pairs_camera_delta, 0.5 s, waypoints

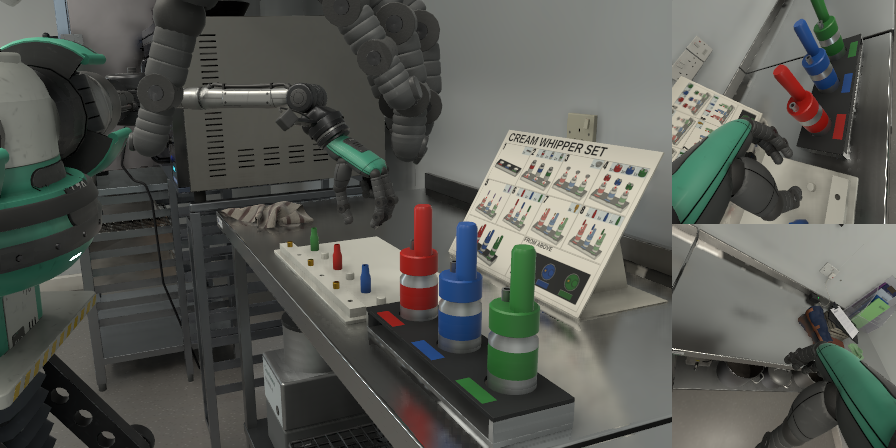R -27 -42 285, 3 97 24, 99 1 -14, 96, tips 15 -12 123, 21 106 124, 4 106 125, -13 107 122, -28 104 102. L 44 -10 1068, 3 97 25, -89 -8 45, 35, tips 15 -21 124, 24 -72 126, 6 -72 125, -10 -40 66, -21 -39 59. Base. Camera 426, -3 -97 -25

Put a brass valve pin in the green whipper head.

R: position x=+0 y=+0 z=+0 rotation rx=-0.1 ry=+0.0 rz=+0.0 | L: position x=-46 y=+77 z=+88 rotation rx=-1.0 ry=-26.3 rz=-6.7 thumb thumb_x=+0 thumb_y=+0 thumb_z=+0 index index_x=+0 index_y=+0 index_z=+0 middle middle_x=+0 middle_y=-1 middle_z=+0 ring ring_x=+0 ring_y=+0 ring_z=+0 little little_x=+0 little_y=+0 little_z=+0 | base forward=+0 left=+0 turn_left=+0.0
